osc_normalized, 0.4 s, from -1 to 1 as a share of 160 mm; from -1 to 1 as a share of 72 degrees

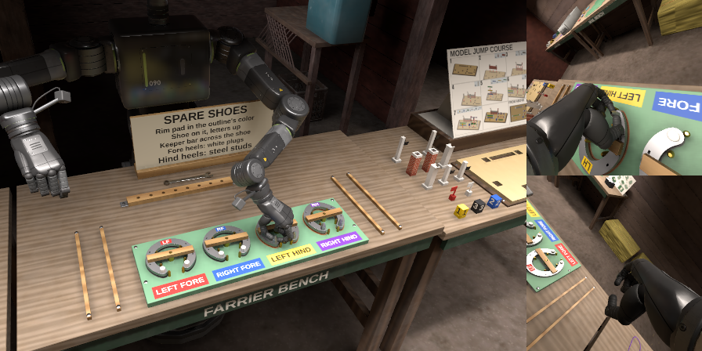R 524 -357 301, 0 1 -100, 94 35 0, 10, tips 17 29 106, 17 65 108, 7 43 74, -10 40 66, -22 39 59. L 577 168 33, 0 0 -100, -71 -70 0, 1, tips 22 -35 106, 18 -58 109, 6 -45 63, -10 -43 56, -22 -42 50. Base. Camera 1366 -294 920, -72 37 -59, 41 91 7

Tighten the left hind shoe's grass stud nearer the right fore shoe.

[0.000, 0.000, 0.000, 0.000, 0.000, 0.000, 0.80, 0.000, 0.000, 0.000, 0.000, 0.000, 0.000, 0.000, 0.000, 0.000, 0.000, 0.000, 0.000, 0.000, 0.000, 0.000, 0.000, 0.000, 0.000, 0.000, 0.000, 0.000, 0.96, 0.015, 0.146, 0.101, -0.036, -0.163, 0.132, 0.000, 0.000, 0.000, 0.000, 0.000, 0.000, 0.000, 0.000, 0.000, 0.000, 0.000, 0.000]
